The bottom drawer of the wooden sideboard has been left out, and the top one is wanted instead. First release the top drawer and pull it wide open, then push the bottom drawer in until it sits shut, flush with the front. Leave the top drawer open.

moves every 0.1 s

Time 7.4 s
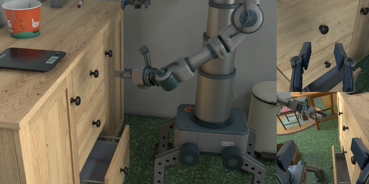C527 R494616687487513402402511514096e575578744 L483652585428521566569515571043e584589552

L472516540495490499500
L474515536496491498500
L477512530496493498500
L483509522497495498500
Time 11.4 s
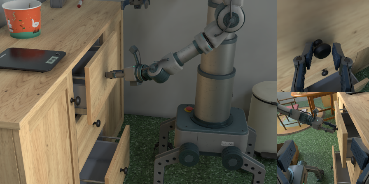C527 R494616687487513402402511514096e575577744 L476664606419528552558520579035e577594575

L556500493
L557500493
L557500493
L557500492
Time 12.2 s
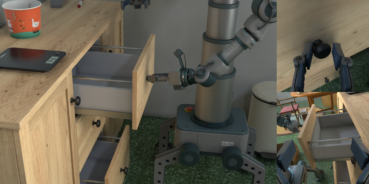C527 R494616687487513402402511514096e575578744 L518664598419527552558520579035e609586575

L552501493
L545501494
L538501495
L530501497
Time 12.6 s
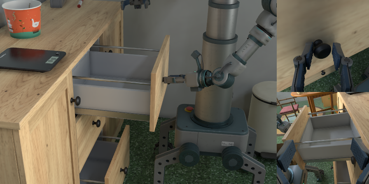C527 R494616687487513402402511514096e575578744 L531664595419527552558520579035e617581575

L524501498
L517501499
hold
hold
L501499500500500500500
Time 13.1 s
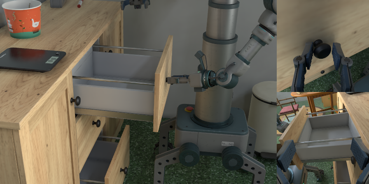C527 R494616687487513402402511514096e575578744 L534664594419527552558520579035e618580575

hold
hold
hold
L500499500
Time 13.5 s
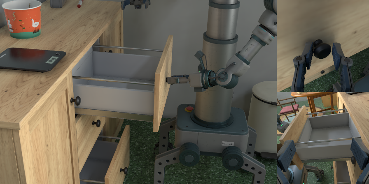C527 R494616687487513402402511514096e575578744 L534664594419527552558520579035e618581575

hold
hold
hold
R504507497502501500460 L500499500500500500520
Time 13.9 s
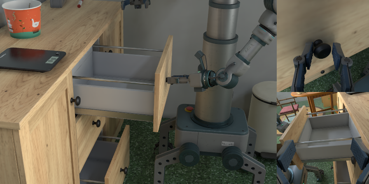C527 R494616687487513402402511514096e575578744 L534664594419527552558520579035e618581575

R508516495504502500460
R511523493505502500460
R513530491507503500460 L502499499
R515537489510505501460 L509498496500500499500
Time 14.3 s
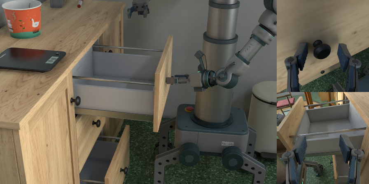C527 R498626684484521404402510519050e579579742 L534664595419527552558521579055e618581575

R516542487513506501460 L516496493500500498500
R515543486514506501469 L518492490500500498500
R514541487515507501500 L518490487500500498540
R514538487515507501500 L517487483500500496540
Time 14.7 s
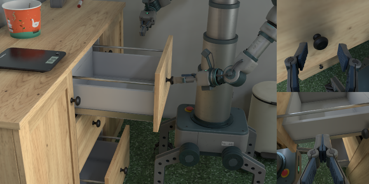C527 R505646679475539412404504529000e585582739 L542661591420530552558519579056e624576573

R513534488515507502500 L516485480499499494500
R511529489515507501500 L514485482499499493500
R509524491515506501500 L511487485500499494500
R507518493513505501500 L507490489500499495500
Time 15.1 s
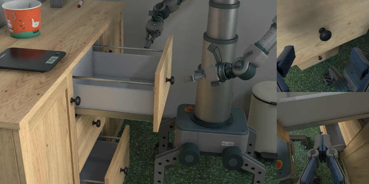C527 R510659674466557425408494538000e590583736 L548655583423538551559514580095e632568567

R506513495511505501500 L504493492
R504508497508504501500 L503496496500500499500
R502504497505503501500
L500499500
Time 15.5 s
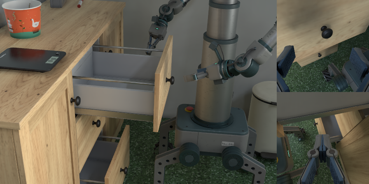C527 R511664672460565435410488543000e591583737 L549653581424541550559512580095e634565565

R500499499501500500500
R500499500
hold
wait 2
R500498499
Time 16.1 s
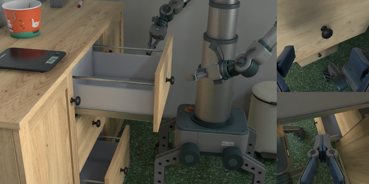C527 R511664672460565436410488543000e591583737 L549653581424541550559513580095e634565565

L500500500
R500498500
hold
hold
hold
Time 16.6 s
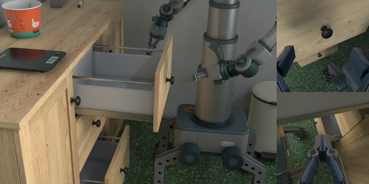C527 R511664672460565436410488543000e591583737 L549654581424541550559513580095e634566565

R500500500 L500500500
R500503500e500504500 L500503500e500504501
R500507499e499508502 L500507499e500508501
R500511499e498512503 L500511499e500512502
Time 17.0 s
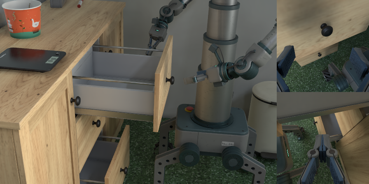C527 R511666672460565436410488543000e591585737 L549656581424541550559513580095e634568565

R500515500e498515503 L500514500e500516502
R501519500e499518502 L500518500e500519502
R501522500e498520501 L500522500e498522502
R500525500e497521499 L500525500e496524503
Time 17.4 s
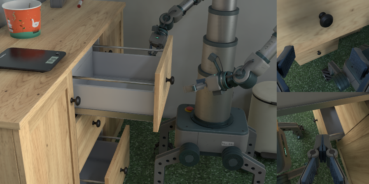C527 R512676672460565435410488543000e590592738 L549666581424541550559512580095e633576566

R500522500e498521499 L500522500e498522502
R500520500e499520501 L501520499500500499500e499520501
R500519500e499520501 L500520499e499520501
R501520500e499520501 L500520500e499520502
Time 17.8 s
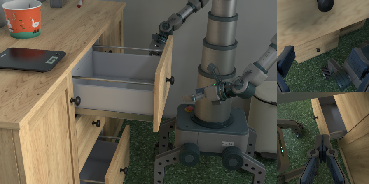C527 R512686672460565435410488543000e589602738 L549676581424541550559512580095e632586567

R501518500500500499500e499519502 L500518500e500519501
R500519500e499520502 L501519500e499519501
R500520500e499520501 L501520500e498520501
R501520500e499520501 L500519500e498519502
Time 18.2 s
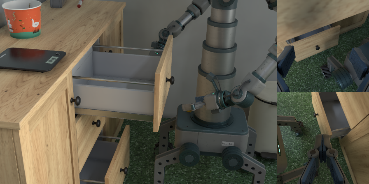C527 R512695672461566435410489543000e589611738 L549685581424541550559512580095e632594567

R501518500e499519502 L500518499e499518501
R501518500e499519502 L501518499e499518501
R500519500e499520501 L501520500e498519502
R500519499e499520501 L500519500e498519502
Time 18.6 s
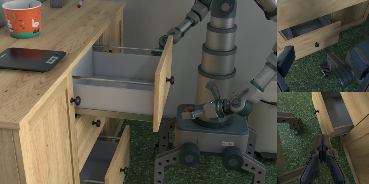C527 R512703672461566435410489543000e588619739 L550692581424541550559512580095e631603568

R500518499e499520502 L500518500e499518501
R501519500e499520502 L500519500e498519501
R501521500e499520501 L500520500e497520502
R501519499e499520502 L501519500e498518502
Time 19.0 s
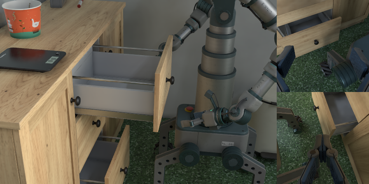C527 R512713672461566435410489543000e588628740 L550703581424541550559512580095e630611569

R500520499e498520501 L501520500e497519502
R500518500e498519502 L500519499e497518502
R500517500e499519502 L500518499e498517502
R501518500e499520502 L500519500e497518502
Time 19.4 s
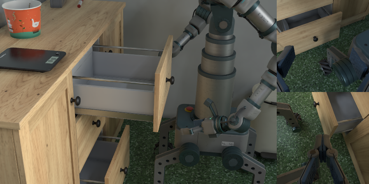C527 R512722672461566435410489543000e587637741 L550711581424541550559512580095e629619570

R500519500e499520502 L500519500e497519502
R500520500e498520502 L500519500e497519502
R500520500e498520501 L500520500e496519502
R500518500e498519502 L500519500e496519503
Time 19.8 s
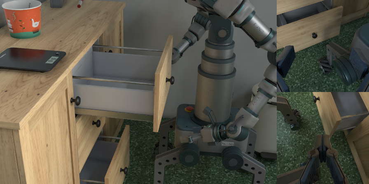C527 R512730672461566435410489543000e586646741 L549719581424541550559512580095e627628570

R499515500e499519503 L500517499e497517503
R499513500e500518504 L499514500e498515502
R499510500e500515503 L499511500e499512502
R498505500500500501500e499509502 L499506500e499508502
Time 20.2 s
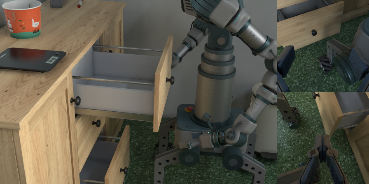C527 R512737672461566435410489543000e586653743 L549727581424541550559512580095e626635571

L500502500500500501500
hold
R501499499
hold
hold
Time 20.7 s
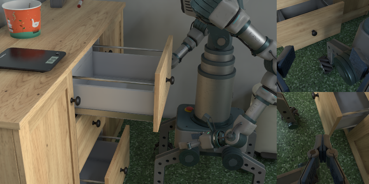C527 R511737672461565435410488543000e586654743 L549727581424541550559512580095e626636572

R507504495500501499500
R512510488500502498500
R510516479501503499500
R503520472502504500500
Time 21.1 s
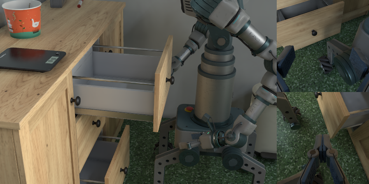C527 R515741667460566437411489545000e588657738 L549727581424541550559512580095e626636572

R495523465503507500500
R488526462504509500500
R482526461505511500500
R477524464505513501500 L500499500
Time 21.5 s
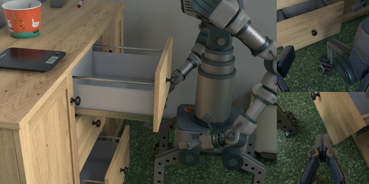C527 R511751653454568444416487553000e589666714 L549727581424541550559512580095e626636572

R475521472506514501500
R473518480506514500500
R471511491505510499500
R469503500503506499500
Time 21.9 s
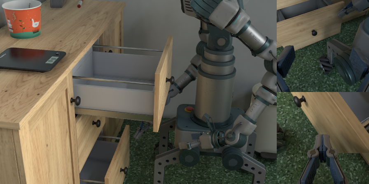C527 R499761641444572459428483567000e582668688 L549727581424541550559512580095e626636572

R469500506
R470499507
R468498508
R465498508
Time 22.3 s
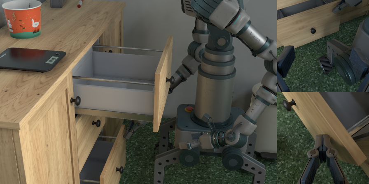C527 R487761643444573462430482569000e571669686 L549727581424541550559512580095e626636572

R466498508
R466497508
R468497508
R471497508
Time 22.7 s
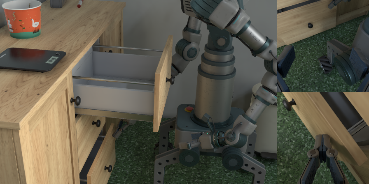C527 R472762646444573462430483569000e557667688 L549727581424541550559512580095e626636572

R475497507
R479496506
R482496505
R485496505
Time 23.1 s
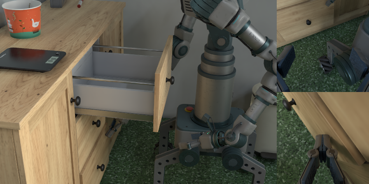C527 R464762647444573462430483569000e546664690 L549727581424541550559512580095e626636572

R489497505
hold
hold
hold
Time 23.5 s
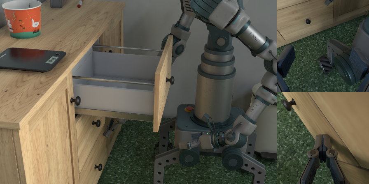C527 R462762648444573462430482569000e542663690 L549727581424541550559512580095e626636572

R505499501
R514501499499501499500
R526505496499500497500
R532507494498500496540
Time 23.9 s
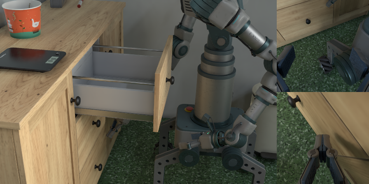C527 R468763647445574461430484569000e549665690 L549727581424541550559512580095e626636572

R538508492497500495540
R541508491495500494540
R542508491494500492540
R540507491494500492540
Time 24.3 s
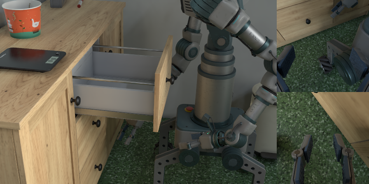C527 R485767643452576456429496570049e561668691 L549727581424541550559512580095e626636572

R535505492494500492540
R529503494495499493530
R521500496496499495500
R514499497497500497500
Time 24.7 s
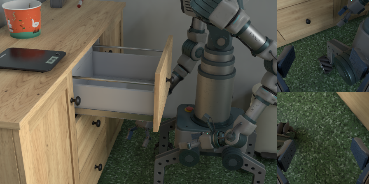C527 R497769640460577451429507570096e568669693 L549727581424541550559512580095e626636572

R508499499
hold
hold
hold
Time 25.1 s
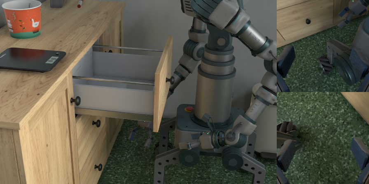C527 R500770640461577450429510570096e569669693 L549727581424541550559512580095e626636572

hold
hold
hold
hold
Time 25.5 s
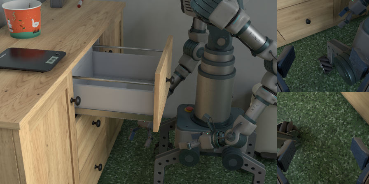C527 R500770640461577450429510570096e569669693 L549727581424541550559512580095e626636572

hold
hold
hold
hold
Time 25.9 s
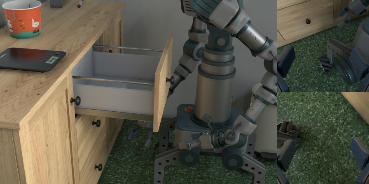C527 R500770640461577450429510570096e569669693 L549727581424541550559512580095e626636572

done
